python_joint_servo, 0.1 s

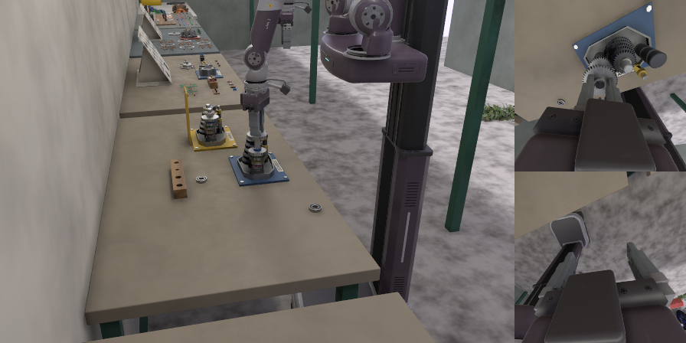R joints 54 27 -6 135 1 24 -55, 240 -434 311, 0 0 -100, 0 -100 0, 94. L joints -5 14 70 78 -1 17 -18, 372 160 156, 0 0 -100, -41 -91 0, 24. Torso joints 919. Base. Camera 394 1502 648, -1 -90 -43, -100 2 -1
right.servo_j([0.942, 0.478, -0.110, 2.363, 0.011, 0.411, -0.953])
right.gripper.move(0.094)
left.servo_j([-0.091, 0.240, 1.230, 1.370, -0.010, 0.305, -0.320])
left.gripper.move(0.024)
torso.move(0.919)
base.move(0.000, 0.000, 0.000)

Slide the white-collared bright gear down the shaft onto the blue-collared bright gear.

left.servo_j([-0.091, 0.259, 1.233, 1.357, -0.011, 0.295, -0.319])
left.gripper.move(0.000)
